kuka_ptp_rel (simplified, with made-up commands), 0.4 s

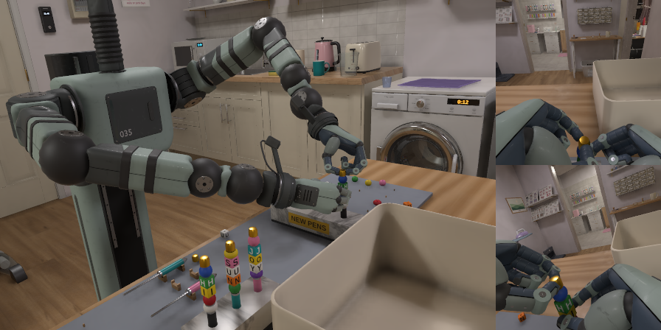R joints 85 17 78 69 2 4 -12, 663 100 108, 4 93 -37, 100 -4 0, 4, tips 13 26 104, 13 47 105, 6 38 53, -8 37 47. L joints 124 27 39 92 15 11 16, 663 103 141, 27 -65 -71, -92 -39 1, 3, tips 16 -27 91, 16 -47 91, 5 -37 59, -8 -34 53. Torso joints 642. Base. Camera 1002 -510 410, -66 68 -32, 74 67 -8

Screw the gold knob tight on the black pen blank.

R: PTP_REL {A1 0.01, A2 -0.28, A3 0.00, A4 -0.31, A5 0.03, A6 -0.03, A7 0.05}
R: GRIP(0.0)
R: SET_thumb({thumb_x 1.5, thumb_y 15.1, thumb_z -10.4})
R: SET_index({index_x 3.6, index_y -13.3, index_z -11.3})
L: PTP_REL {A1 -6.26, A2 1.20, A3 -1.63, A4 -15.67, A5 -16.30, A6 -27.95, A7 -17.47}
L: GRIP(0.0)
L: SET_thumb({thumb_x 0.4, thumb_y -1.5, thumb_z -1.9})
L: SET_index({index_x 0.1, index_y 1.0, index_z -0.6})
L: SET_middle({middle_x 0.0, middle_y 0.0, middle_z -1.4})
L: SET_ring({ring_x 0.0, ring_y 0.0, ring_z -2.3})
